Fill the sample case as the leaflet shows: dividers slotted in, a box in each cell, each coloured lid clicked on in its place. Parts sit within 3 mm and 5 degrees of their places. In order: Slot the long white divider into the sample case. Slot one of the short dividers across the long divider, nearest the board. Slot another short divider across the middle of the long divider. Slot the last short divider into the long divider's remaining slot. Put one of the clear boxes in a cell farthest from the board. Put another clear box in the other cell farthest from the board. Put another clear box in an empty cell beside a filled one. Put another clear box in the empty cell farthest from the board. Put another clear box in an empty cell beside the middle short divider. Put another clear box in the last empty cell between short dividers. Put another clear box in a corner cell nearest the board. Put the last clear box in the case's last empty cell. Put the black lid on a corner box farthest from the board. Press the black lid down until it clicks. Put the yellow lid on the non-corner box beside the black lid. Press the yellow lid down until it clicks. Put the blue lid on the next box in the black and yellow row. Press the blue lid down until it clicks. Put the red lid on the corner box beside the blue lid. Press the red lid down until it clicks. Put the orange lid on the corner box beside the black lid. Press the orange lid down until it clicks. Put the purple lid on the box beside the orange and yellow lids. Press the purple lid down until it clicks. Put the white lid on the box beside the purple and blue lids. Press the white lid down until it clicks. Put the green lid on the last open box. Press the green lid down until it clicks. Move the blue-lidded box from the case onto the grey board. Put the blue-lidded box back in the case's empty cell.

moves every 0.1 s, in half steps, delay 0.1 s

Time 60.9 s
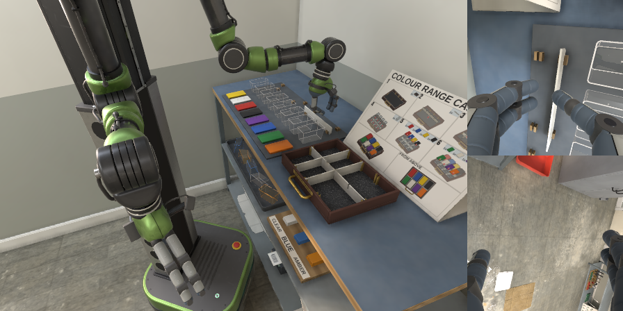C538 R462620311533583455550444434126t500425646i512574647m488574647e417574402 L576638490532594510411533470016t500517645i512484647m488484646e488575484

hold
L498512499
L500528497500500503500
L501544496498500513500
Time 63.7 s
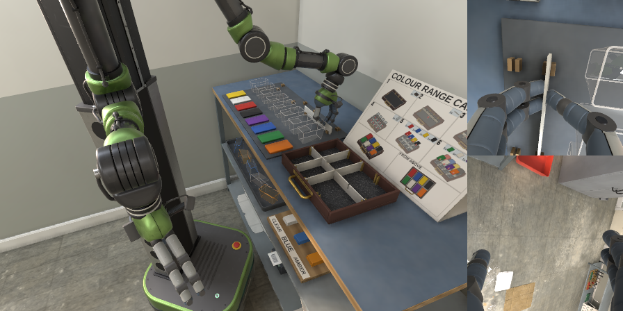C538 R462620311533583455550444434126t500425646i512574647m488574647e417574403 L577652489511599503406511469000t500508644i512493646m488493646e506568486

L494454498510500473500
L494440498511500464500
L494428498512500459500
L493426500511500464500
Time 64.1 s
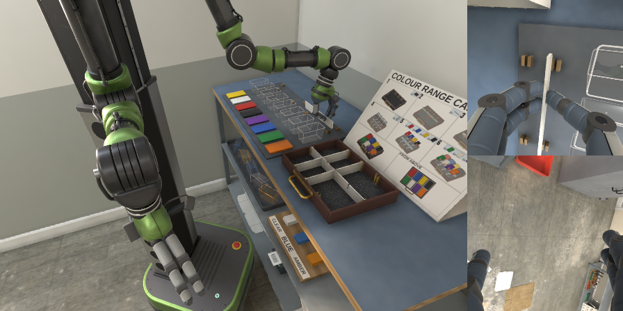C538 R462620311533583455550444434126t500425646i512574647m488574647e417574403 L577644489526596509409528470000t500507644i512493646m488493646e495573484

L496432499508500476500
L496450499505500486500
hold
hold
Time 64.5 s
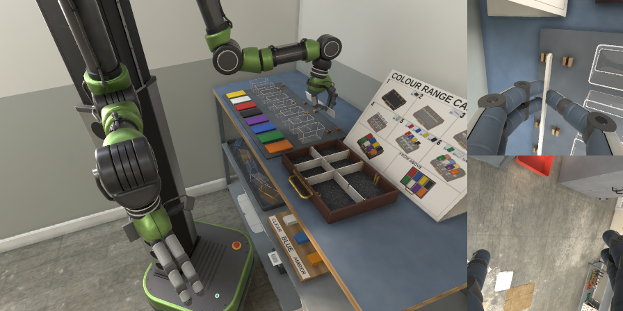C538 R462620311533583455550444434126t500425646i512574647m488574647e417574402 L576634489539591513414541471000t500507644i512493646m488493646e484576483

hold
hold
hold
L497496490501496498500
L499494477502488497500
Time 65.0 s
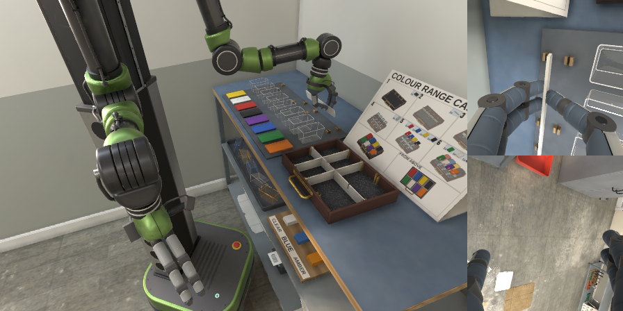C538 R462620311533583455550444434126t500425646i512574647m488574647e417574402 L577633489540591513414542472000t500507644i512493646m488493646e483576483

L500490453501478498500
L499486433499468502500m500512494
L501484417496460505500
L502484412494456508500
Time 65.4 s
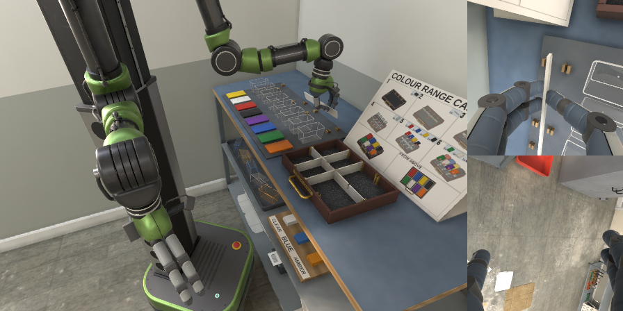C538 R462620312533583455550444434126t500425646i512574647m488574647e417574402 L577632483539590518418543463000t500507644i512493646m488493646e483576481

L503488411493456510500
L504490412492456511500
L506492413490456510500
L507494411491454509500
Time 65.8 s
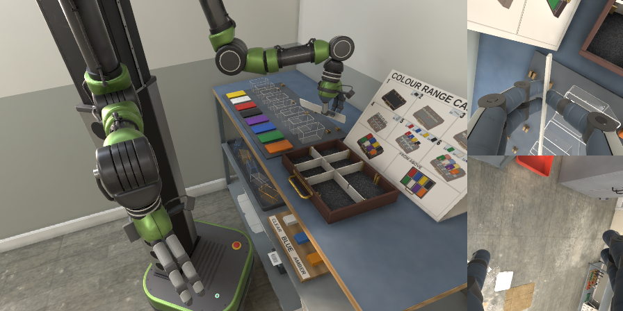C538 R462620311533583455550444434126t500425646i512574647m488574647e417574402 L578630468529593524428537442000t500507644i512493646m488493646e489574478

L507498411491454506500
L510498411492454504500
L509500413492454504500
L510498411492454504500
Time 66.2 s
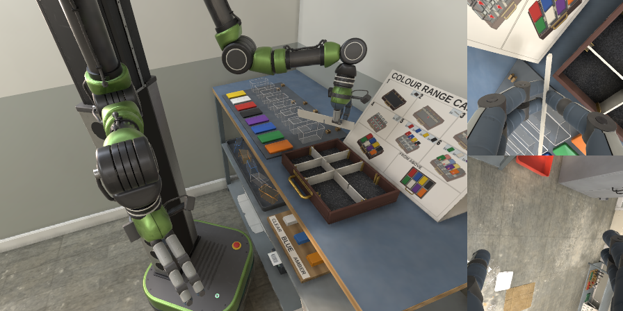C538 R462620311533583455550444434126t500425646i512574647m488574647e417574403 L579630453518595526445532423000t500507644i512493646m488493646e495572474

L509500413490454503500
L509500413490454503500
L509500413489454502500
L509502413490454500500
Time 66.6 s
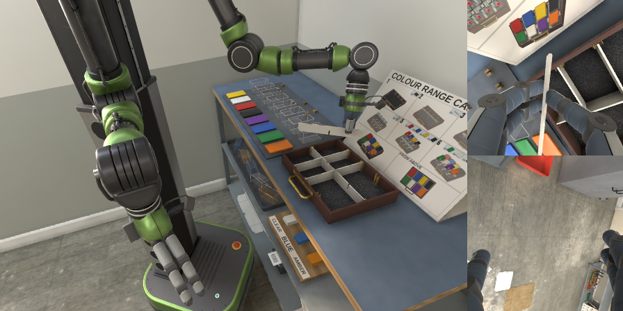C538 R462620311533583455550444434126t500425646i512574647m488574647e417574403 L581630438509596526467527409000t500507644i512493646m488493646e501569469

L507506411490456500500
L507512411490456500500
L507520411490454500500t500487494i500513494
L506526413490454500500
